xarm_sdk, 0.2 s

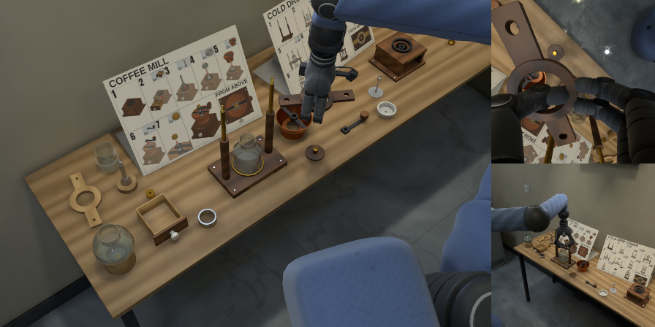R 671 -551 1043, 1 1 -100, -63 78 -1, 5, tips 0 -16 157, 15 11 159, -15 11 159. Base. Camera 51 143 2059, 47 -36 -81, -61 -79 0
arm.set_servo_cartesian([671.4, -550.8, 1042.6, -179.7, 0.9, -141.1])
arm.set_gripper_position(26)
arm.move_thumb(0.0, -16.2, 157.1)
arm.move_index(15.2, 11.3, 159.1)
arm.move_middle(-15.2, 10.7, 159.1)
base.move(0.0, 0.0, 0.0)

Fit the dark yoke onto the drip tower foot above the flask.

arm.set_servo_cartesian([674.7, -504.6, 1066.9, -180.2, 0.3, -125.6])
arm.set_gripper_position(0)
arm.move_thumb(0.0, -2.1, 148.2)
arm.move_index(15.2, -1.4, 151.9)
arm.move_middle(-15.2, -2.1, 152.0)
